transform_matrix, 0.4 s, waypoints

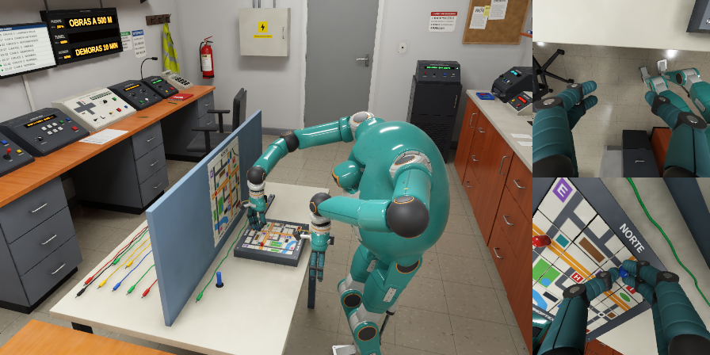R 482 -79 53, 0 0 -100, 52 -85 0, 2, tips 0 -10 145, 12 9 146, -12 8 146. L 303 285 118, -1 0 -100, -35 -94 0, 67, tips 0 43 145, 12 -42 147, -12 -42 147. Base. Camera 536 1251 910, -6 -90 -43, -100 8 -1
right matrix: 0.852 0.524 0.004 0.482 0.524 -0.852 0.004 -0.079 0.005 -0.001 -1.000 0.053; gripper: 0.002; thumb: 0.000 -0.010 0.145; index: 0.012 0.009 0.146; middle: -0.012 0.008 0.146
left matrix: 0.938 -0.346 -0.006 0.303 -0.346 -0.938 0.003 0.285 -0.007 -0.001 -1.000 0.118; gripper: 0.067; thumb: 0.000 0.043 0.145; index: 0.012 -0.042 0.147; middle: -0.012 -0.042 0.147
base: 0.000 0.000 0.000

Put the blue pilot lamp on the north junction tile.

right gripper: 0.005; thumb: 0.000 -0.012 0.145; index: 0.012 0.012 0.146; middle: -0.012 0.011 0.146
left gripper: 0.068; middle: -0.012 -0.043 0.147
